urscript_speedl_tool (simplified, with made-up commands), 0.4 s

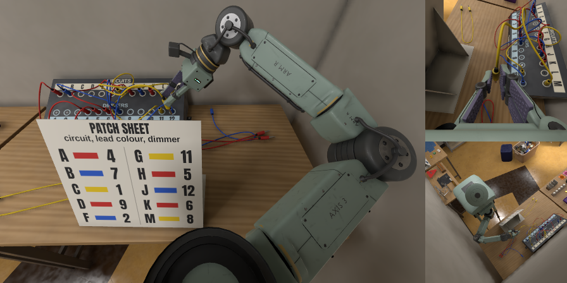R -126 264 420, -71 70 5, -11 -18 98, 15. Base. Head -2 47. Camera 1311, 0 73 68, 100 0 0

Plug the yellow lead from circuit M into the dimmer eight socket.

speedl(in_tool([0.184, 0.082, 0.152, -0.62, 0.22, -0.15]), a=5)
rq_move(255)
set_base([0.000, 0.000, 0.000])
set_head([0.00, 0.00])
